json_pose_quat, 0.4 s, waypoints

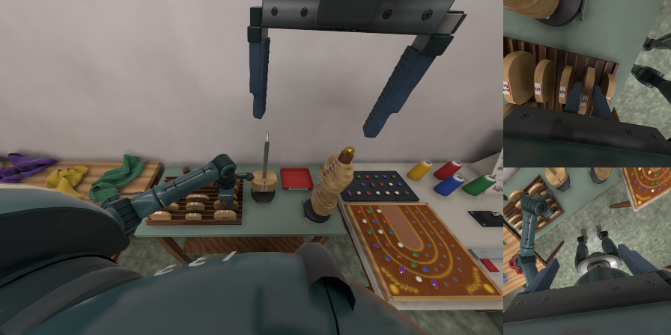R 288 15 1340, 0 0 -100, 0 -100 0, 110. L 435 229 841, 1 1 -100, -95 -31 -1, 22. Base. Head 18 46. Camera 106 25 1432, 66 22 -72, 32 -95 0
{"right": {"position": [0.288, 0.015, 1.340], "rotation": [0.000, -1.000, 0.000, 0.000], "gripper": 0.110}, "left": {"position": [0.435, 0.229, 0.841], "rotation": [0.006, -0.811, 0.585, 0.000], "gripper": 0.022}, "base": [0.000, 0.000, 0.000], "head": [0.321, 0.805]}

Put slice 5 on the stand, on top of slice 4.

{"right": {"position": [0.288, 0.016, 1.340]}, "left": {"position": [0.435, 0.228, 0.838], "rotation": [0.004, -0.811, 0.586, 0.001], "gripper": 0.021}}
